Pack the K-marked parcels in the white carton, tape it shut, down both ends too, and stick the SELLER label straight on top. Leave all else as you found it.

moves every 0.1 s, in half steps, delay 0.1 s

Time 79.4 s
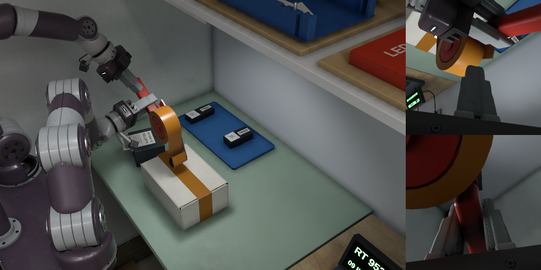C539 R460688524572494569467584543026e422632449 L448669513550586511531471590000e370597464

R552472450509488533500 L474560543549512517508
R555466457514482548500 L472578551554514516504
R547468464515486551500 L478574542542516512500
R539474472514490548500 L482562533530514505500
R534474479514490548500 L481558530524512503503
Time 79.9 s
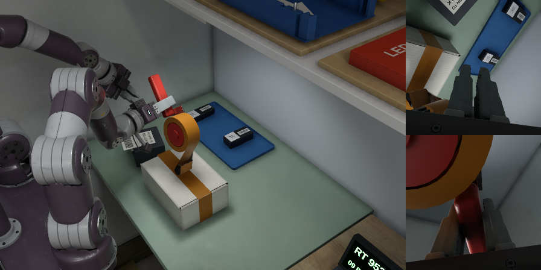C539 R473681514562512578431555546026e434616431 L443687525543582538546444569010e374599467

R534478477516494555500 L478568532520514501500
R537484472522500566500 L476582532517520496504e540522550
R540494468524508573500e522474458 L473586531514524493500e534532565
R541504466526516576500e519478470 L469584528514528491504e528542576
R539514464526524576500e519484482 L460580524517528488500e516550582
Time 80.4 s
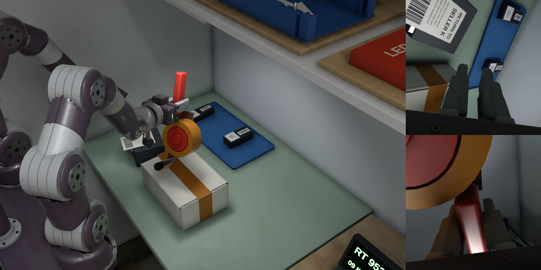C539 R483679507550531581416491554026e440608418 L437708534554574540555433550021e383606482

R540524460523532577500e517488488 L453576516520530486504e501562586
R539532455522540577500e516492493 L451566507522532484500e486568589
R539540454522546577500 L448558503522532483504
R542546450520550574500 L445548498521528480500
R544548451517550570500 L448538494519522478500
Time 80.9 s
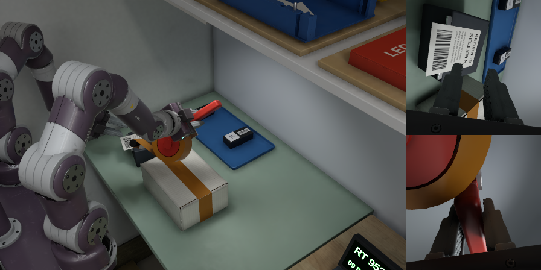C539 R495689495549551571472433568026e444606415 L423726537575557534553418519029e377625505

R531536462511538550500 L463524494514514485500
R515514481505518522500 L483510494508506494500
hold
R498496498
R496496499501500504500
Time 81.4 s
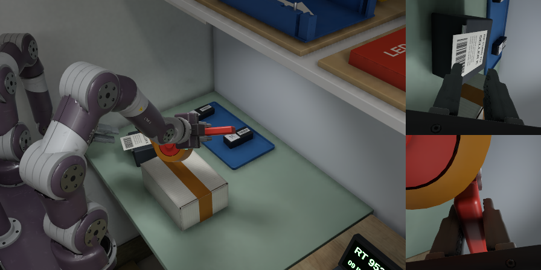C539 R499694491549558565499426568026e447607416 L418729536581549533548413510029e370632511

R509510488506512518500 L488502497502502492503
R533532464513534542500 L464510494507506477500
R548550449516552557500 L457516490508506463500
R558556443513562558500 L465516490504502454500
R561562438511568558500 L485514495501498461500
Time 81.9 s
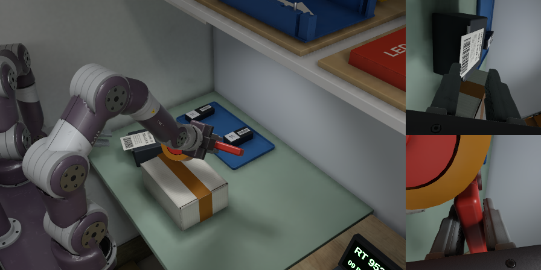C539 R509704482546570554547429551026e453610417 L411732535591526531526403505032e357649518

R564562435510574556500 L506510499499498479500
R559558438505570550500 L516508500
R545546447501558541500
R531540454498552534500 L500498498500498500500
R524538456494554534500
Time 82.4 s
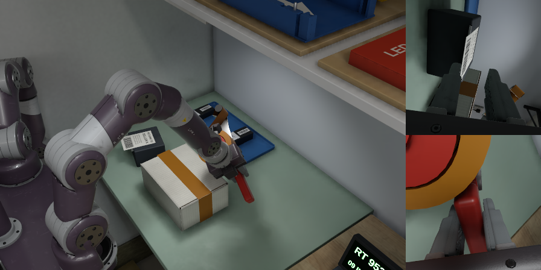C539 R523720467537588530591459506026e467615421 L413734535593517532516402506032e357656520

R528548451487566538500
R527556445484572544500
R523562442483574547500
R518562447482568545500
R511562453482560541500
